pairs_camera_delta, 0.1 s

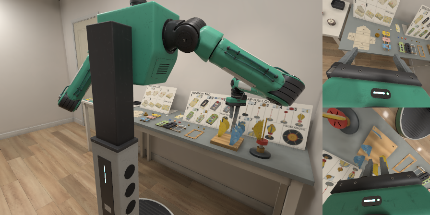R 457 55 1008, -3 96 29, -99 2 -15, 21. L -425 -164 1343, 59 47 65, 72 4 -69, 110. Base. Camera 500, 2 -97 -26

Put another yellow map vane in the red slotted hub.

R: position x=-19 y=+6 z=+23 rotation rx=+0.8 ry=-20.8 rz=-5.3 | L: position x=+0 y=+0 z=+0 rotation rx=+0.0 ry=+0.0 rz=+0.0 | base forward=+0 left=+0 turn_left=+0.0
